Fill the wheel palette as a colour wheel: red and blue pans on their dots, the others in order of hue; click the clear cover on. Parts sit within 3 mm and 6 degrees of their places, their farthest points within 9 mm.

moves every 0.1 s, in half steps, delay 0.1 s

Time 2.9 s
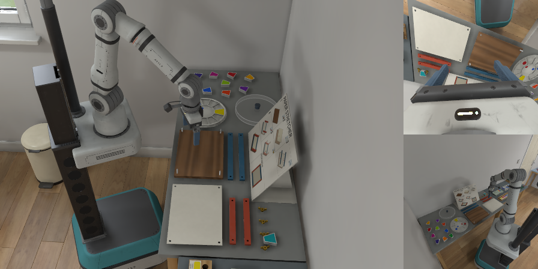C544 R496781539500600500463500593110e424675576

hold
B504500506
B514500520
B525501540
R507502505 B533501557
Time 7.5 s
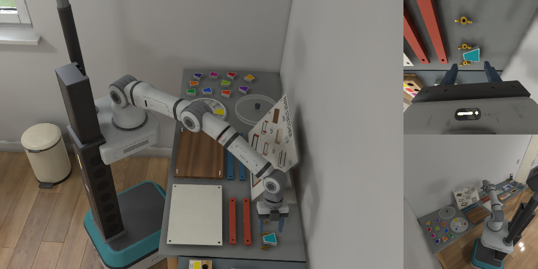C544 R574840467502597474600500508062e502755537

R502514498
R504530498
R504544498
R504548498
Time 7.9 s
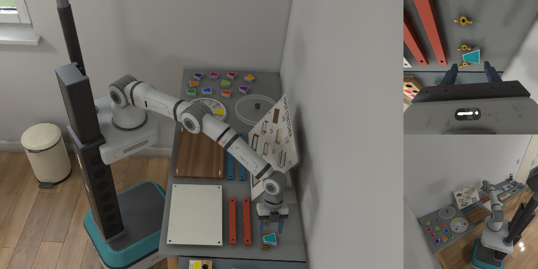C544 R574843467502597474600500508062e503758536

R502540498
R502530498
R500516500
R500508500
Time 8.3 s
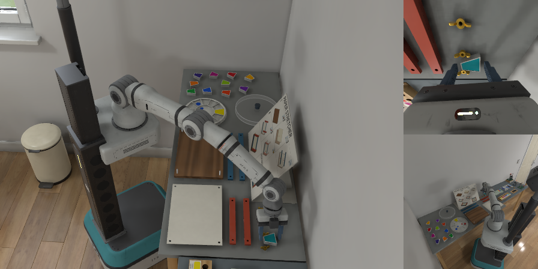C544 R574852467502597474600500508062e503766536

hold
hold
hold
R500500500500500500479
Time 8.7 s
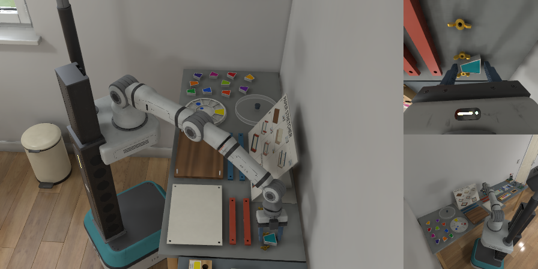C544 R574853467502597474600500508062e503766536

hold
hold
hold
R500498500500500500492
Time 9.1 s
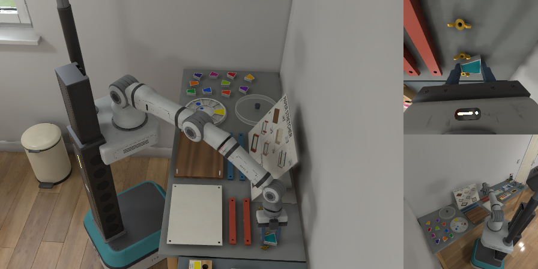C544 R574853467502597474600500508046e503767536

hold
R500494500
R500474500
R498450502
R495432513500498500500
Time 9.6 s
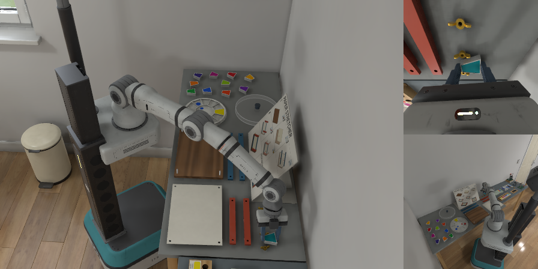C544 R575851467502597474600500508046e503765536

R491424529500494500500
R484420554500490500500
R475420578500486500500
R466432603500480500500
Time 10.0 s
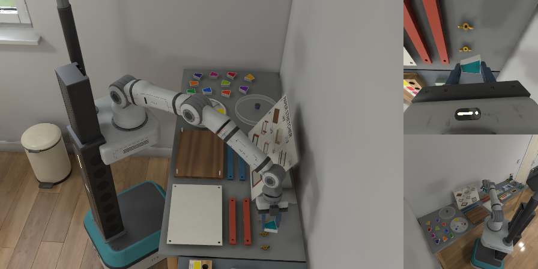C544 R573835473503597474599500513046e501744540

R462450621500476502500
R461474628500474502500
R461492630502474502500
R459500630502474502500
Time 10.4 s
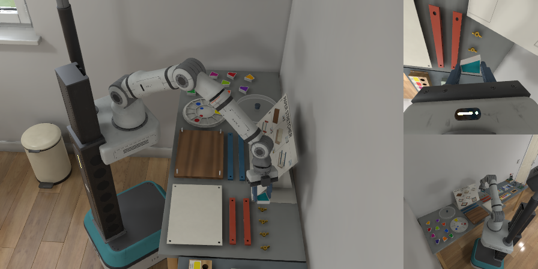C544 R565824498508596474596500529046e494716554

R459502630502474502500
R459502632500474500500
R461502632500476500500
R461502630502476502500
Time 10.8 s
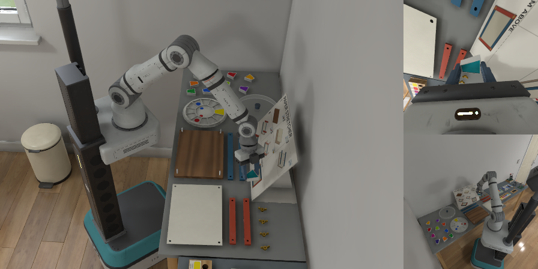C544 R557824526513596476588500548046e488702568

R461502630502474502500
R461502630500474502500
R461500630500474500500
R461502630502474500500
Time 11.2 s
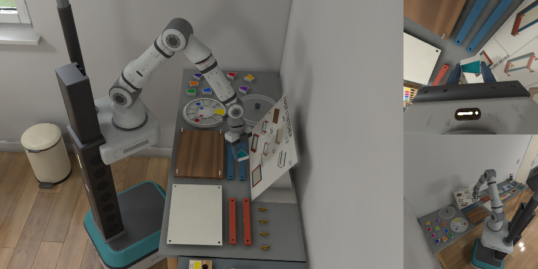C544 R548824554517596479577500563046e483693581

R461502632502474502500
R461502632500474502500
R461502632500474500500
R461502632502474500500
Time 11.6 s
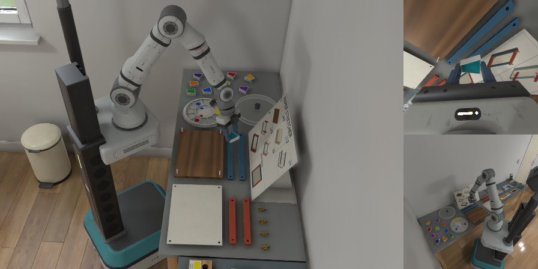C544 R539824583520596483563500577046e477688595

R461502632502474502500
R461502632500474502500
R461502632500474500500
R461502632502474500500
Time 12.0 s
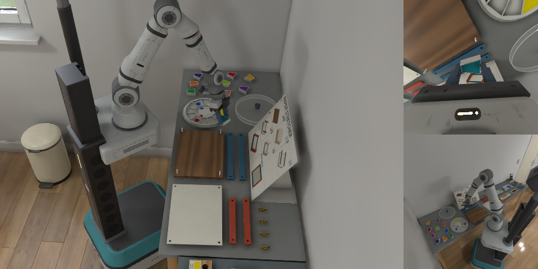C544 R531824611523596487547501588046e472686608

R461500632502474500500
R461502632502474502500
R462506634500474502500
R462522634500474500500
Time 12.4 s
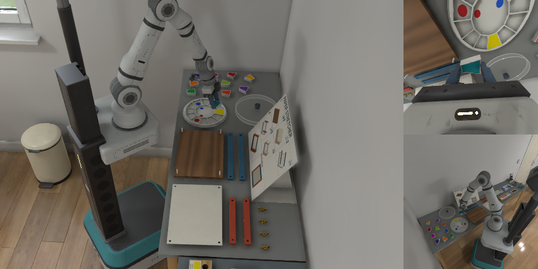C544 R522824639525596492529500596046e467686621

R463544629502476500500
R469564614502478500500
R475574596500482500500
R482562567500486500500
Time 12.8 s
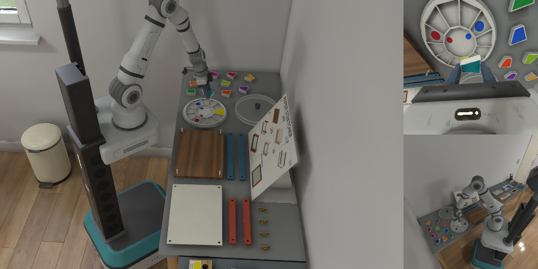C544 R514832666526596497511500599046e467693638

R489540540502492500500
R496518519
hold
hold
